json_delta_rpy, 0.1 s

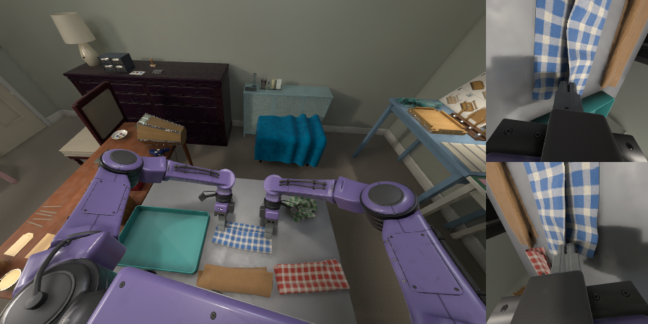R 365 -31 33, -61 -5 -79, 79 8 -61, 2. L 348 164 33, -61 -6 -79, -79 -7 61, 2. Base. Camera 127 18 730, 64 15 -75, 23 -97 0

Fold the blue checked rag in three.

{"right": {"position": {"x": 0.8, "y": 0.6, "z": -1.6}, "rotation": {"roll": -0.3, "pitch": 1.0, "yaw": 0.0}, "grip": 0.00}, "left": {"position": {"x": 1.7, "y": 0.1, "z": -1.7}, "rotation": {"roll": -0.1, "pitch": 0.6, "yaw": -0.1}, "grip": 0.00}}
